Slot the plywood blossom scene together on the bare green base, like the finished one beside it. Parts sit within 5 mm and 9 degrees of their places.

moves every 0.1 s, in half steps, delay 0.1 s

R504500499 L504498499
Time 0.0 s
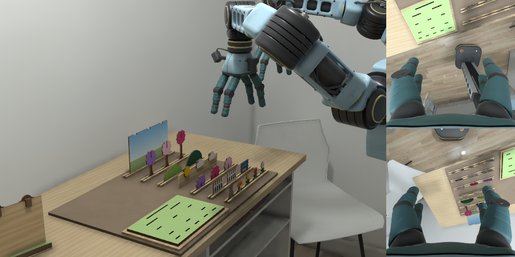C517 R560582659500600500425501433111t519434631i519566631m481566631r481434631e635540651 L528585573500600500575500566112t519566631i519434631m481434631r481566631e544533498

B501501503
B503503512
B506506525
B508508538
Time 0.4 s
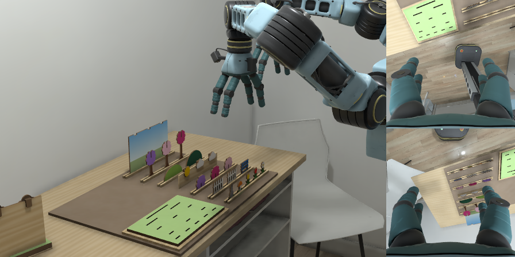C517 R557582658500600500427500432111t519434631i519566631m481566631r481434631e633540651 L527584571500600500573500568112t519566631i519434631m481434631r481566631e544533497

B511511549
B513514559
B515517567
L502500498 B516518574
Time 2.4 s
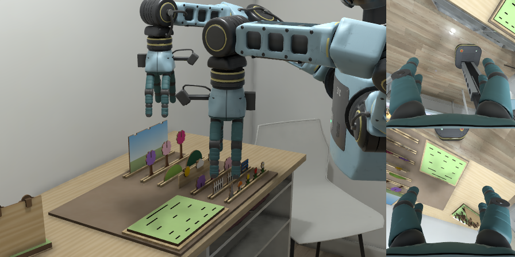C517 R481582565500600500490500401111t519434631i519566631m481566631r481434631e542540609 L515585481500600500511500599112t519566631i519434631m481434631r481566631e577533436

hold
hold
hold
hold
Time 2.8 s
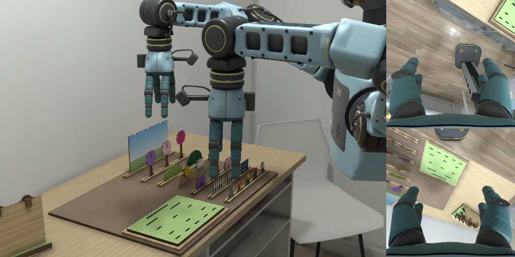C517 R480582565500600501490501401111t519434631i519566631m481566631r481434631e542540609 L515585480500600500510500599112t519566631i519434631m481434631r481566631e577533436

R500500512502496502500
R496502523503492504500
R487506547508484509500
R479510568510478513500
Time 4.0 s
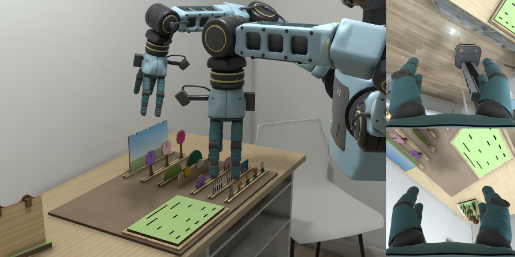C517 R469587597477596515525521406111t519434631i519566631m481566631r481434631e546540629 L515585480500600500510500599112t519566631i519434631m481434631r481566631e577533436

R465516611518464521500
R463516609518464521500
R463516609518464521500
R463516609520464521500
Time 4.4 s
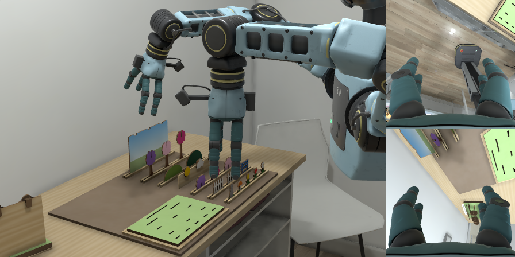C517 R462589614463591518540534415111t519434631i519566631m481566631r481434631e550542640 L515585480500600500510500599112t519566631i519434631m481434631r481566631e577533436

R463516609520464521500e529520554
R463516609520462521500
R463516609520462521500
R463516611520462521500
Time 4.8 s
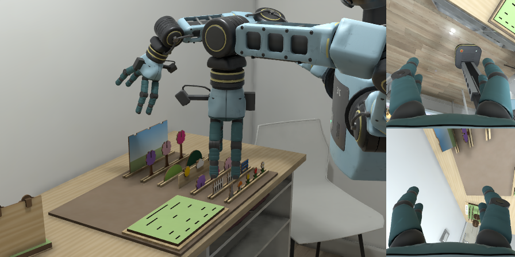C517 R456592632450584519552547429111t519434631i519566631m481566631r481434631e555545649 L515585480500600500510500599112t519566631i519434631m481434631r481566631e577533436

R463518611520464523500
R463518611518464523500
R463516611518464523500
R463516609518464521500
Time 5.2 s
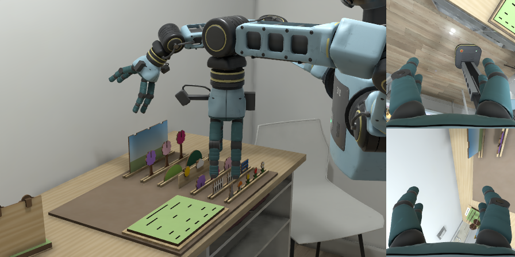C517 R450595649437576515559560446111t519434631i519566631m481566631r481434631e559551656 L515585480500600500510500599112t519566631i519434631m481434631r481566631e577533436

R463516609520464521500
R463516609520464521500
R466514603518468521500
R470512590515472520500
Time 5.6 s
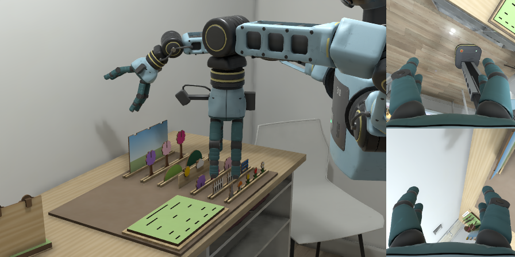C517 R444597666427568509562570465111t519434631i519566631m481566631r481434631e561558660 L515585481500600500510500599112t519566631i519434631m481434631r481566631e577533436

R479510568511480517500
R487506545508486511500
R494502523
hold
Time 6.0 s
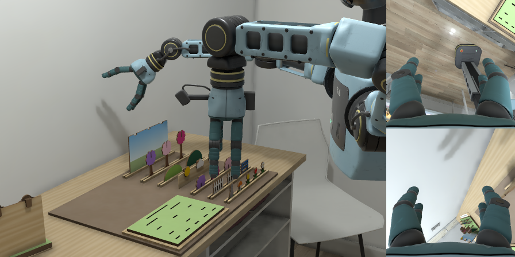C517 R440599676422562504560577477111t519434631i519566631m481566631r481434631e559564660 L515585481500600500510500599112t519566631i519434631m481434631r481566631e577533436

hold
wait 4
R504498497
R506496497
hold
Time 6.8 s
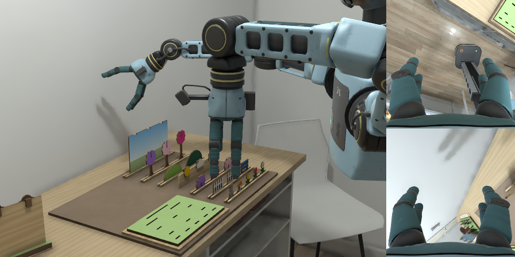C517 R440599677421561504559577478111t519434631i519566631m481566631r481434631e559565660 L515585481500600500510500599112t519566631i519434631m481434631r481566631e577533436

hold
hold
hold
R521500491t500512500i500488500m500488500r500512500
R544506481
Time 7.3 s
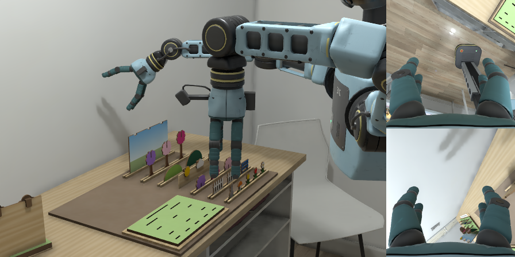C517 R440599677421561504559577478111t519434631i519566631m481566631r481434631e559565660 L515585481500600500510500599112t519566631i519434631m481434631r481566631e577533436

R576514466495500495500t500511499i500489499m500489499r500511499e570484547
R602524455492500489500t500510499i500490499m500490499r500510499e587486553
R619534447487502480500t500512500i500489500m500489500r500511500
R627540443484502476500t500513500i500488500m500488500r500512500
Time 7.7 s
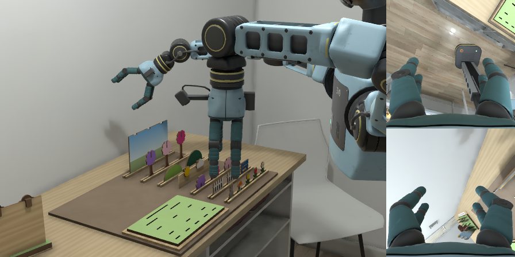C517 R448601673422563503560576476086t519449631i519552631m481552631r481448631e568563666 L515585481500600500510500599112t519566631i519434631m481434631r481566631e577533436

R629544443481502471500t500513500i500488500m500488500r500512500
R629546443481502469500t500512500i500488500m500488500r500512500
R629548443479504467500t500512500i500488500m500488500r500512500
R629550443479504467500t500512500i500488500m500488500r500512500
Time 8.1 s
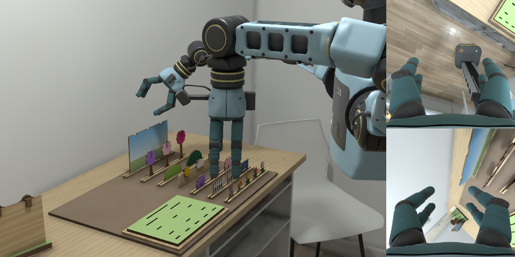C517 R468607664431572498569565469056t519465631i519538631m481538631r481462631e582565673 L515585481500600500510500599112t519566631i519434631m481434631r481566631e577533436

R629550443478504465500t500512500i500488500m500488500r500512500
R629552443478502465500t500505500i500488500m500488500r500512500
R627554443478502463500t500504500i500495500m500494500r500505500
R625554446478504465500t500501500i500498500r500502500
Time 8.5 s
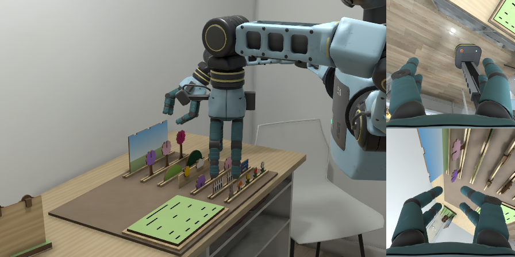C517 R488615655444582491578549460029t519479631i519524631m481524631r481476631e594569675 L515585481500600500510500599112t519566631i519434631m481434631r481566631e577533436

R625554446478504465500t500507499i500492498m500492498r500508498
R625556446478504465500t500501500i500499500m500499500r500501500
R627558445478504465500t500505498i500491497m500491497r500509497e560532496
R625558446479504467500t500498501i500501501m500501501r500499501e564536494
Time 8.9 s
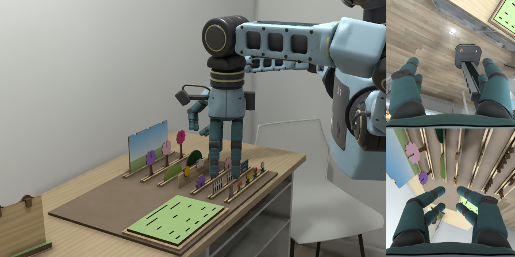C517 R507624646458589482583530454019t519483631i519518631m481518631r481482631e604574676 L515585481500600500510500599112t519566631i519434631m481434631r481566631e577533436

R623562446481502469500t500498501m500502501
R619566447481502471500t500497501i500503501r500497501
R610576452484502474500
R593580459487502480500
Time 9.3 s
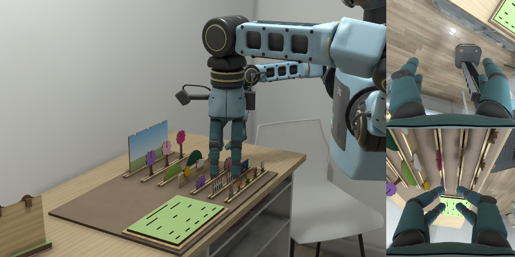C517 R526634637472592473586511449020t519482631i519518631m481518631r481482631e614579675 L515585481500600500510500599112t519566631i519434631m481434631r481566631e577533436

R567576473
R540562483
R519540493
hold
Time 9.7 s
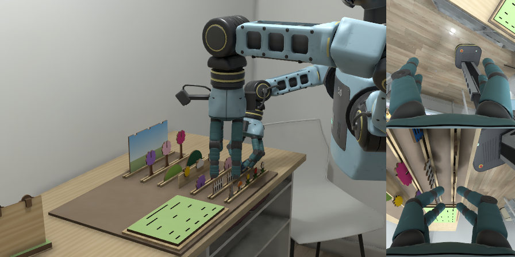C517 R538646631479592468585501448021t519481631i519519631m481519631r481481631e620581673 L515585481500600500510500599112t519566631i519434631m481434631r481566631e577533436

hold
hold
hold
R502500500
hold
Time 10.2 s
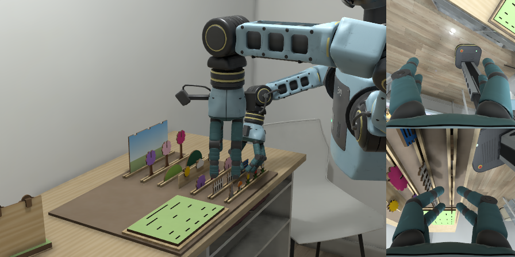C517 R539648631480593468586500448021t519481631i519519631m481519631r481481631e620581673 L515585481500600500510500599112t519566631i519434631m481434631r481566631e577533436

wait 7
R504510497t500505500i500495500m500495500r500505500
R505522495e490488504
R507528495t500505500m500494500
R506528497t500505500i500495500m500494500r500505500
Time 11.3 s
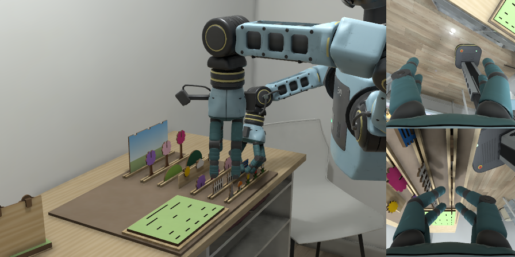C517 R539650631480593468586500448015t519485631i519516631m481516631r481484631e620580673 L515585481500600500510500599112t519566631i519434631m481434631r481566631e577533436

R502520498t500505500i500495500m500494500r500505500
R502516500t500505500i500495500m500494500r500505500
Rt500505500i500495500m500494500r500505500
Rt500505500i500495500m500495500r500505500
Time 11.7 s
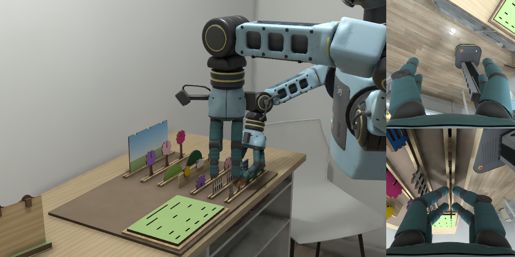C517 R539654630480593468586500448004t519490631i519510631m481509631r481490631e618579674 L515585481500600500510500599112t519566631i519434631m481434631r481566631e577533436

Rt500500499i500501500r500505500
Rt500506497i500491496m500492496r500507497
Rt500516491i500476486m500477486r500522487
Rt500524485i500464474m500465473r500533474
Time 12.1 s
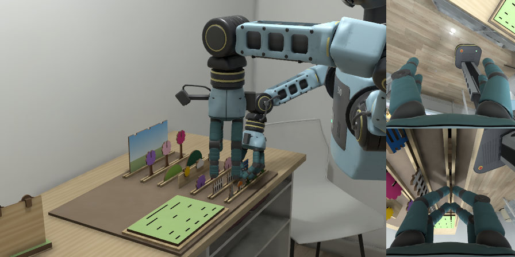C517 R539654630480593468586500448001t519492631i519509631m481506632r481493631e618579674 L515585481500600500510500599112t519566631i519434631m481434631r481566631e577533436

Rt500525483i500462471m500464470r500535471
R502498500t500524484r500534472
R502488500t500524485r500534473
R502476498
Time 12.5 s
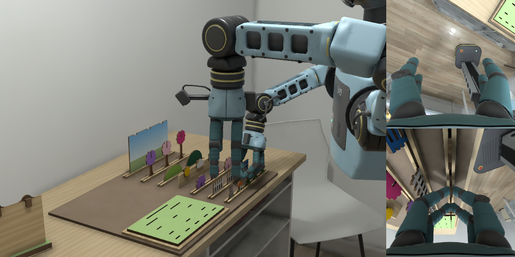C517 R539654630480593468586500448000t519495630i519508631m481504630r481495630e618579674 L515585481500600500510500599112t519566631i519434631m481434631r481566631e577533436

R499454496
R496436490
R483426470
R469424446
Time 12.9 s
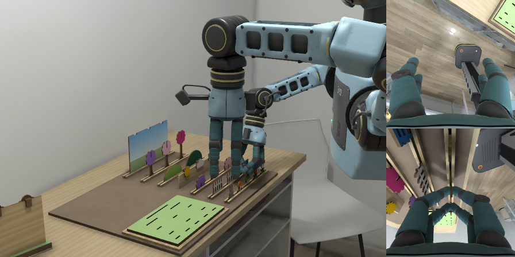C517 R539649630480593468586501448000t519495630i519508631m481504630r481495630e620579674 L515585481500600500510500599112t519566631i519434631m481434631r481566631e577533436

R453438418
R441454398
R435472387
R432484381
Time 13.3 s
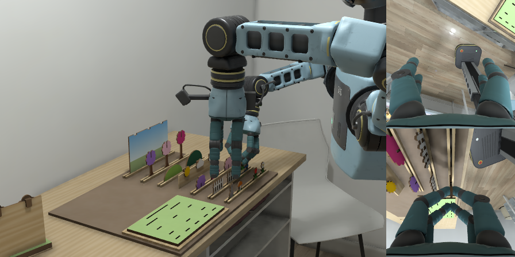C517 R531638618480593468586500448000t519495630i519508631m481504630r481495630e602574676 L515585481500600500510500599112t519566631i519434631m481434631r481566631e577533436

R432496379
R434504379498500500500
R435520383e349472443
R440534390e364484437
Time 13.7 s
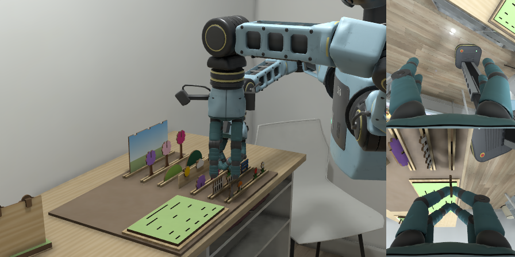C517 R521637602481593468586500448000t519495630i519508631m481504630r481495630e584570673 L515585481500600500510500599112t519566631i519434631m481434631r481566631e577533436

R452550415
R468558440
R483556468
R494546489
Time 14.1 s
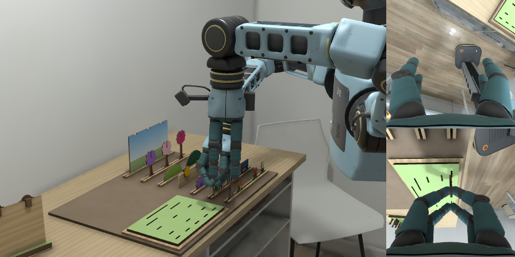C517 R512643587481593468586500448000t519495630i519508631m481504630r481495630e564569665 L515585480500600500510500599112t519566631i519434631m481434631r481566631e577533436

R500530498
hold
hold
hold
